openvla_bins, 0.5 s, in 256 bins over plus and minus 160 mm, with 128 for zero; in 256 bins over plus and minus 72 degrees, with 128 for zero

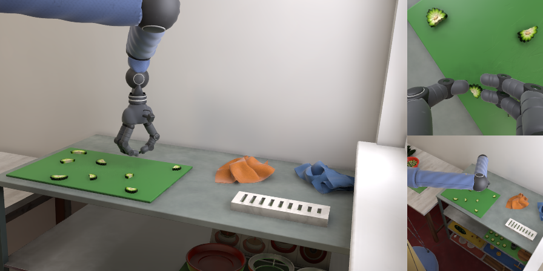R -226 62 1562, -3 96 26, -77 15 -62, 19, tips 0 -22 158, 15 18 159, -15 21 160. Base. Camera 515, 5 -97 -26

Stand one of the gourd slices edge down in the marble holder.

177 122 66 121 120 106 25 128 128 128 128 128 128 128 128 128 128 128 128
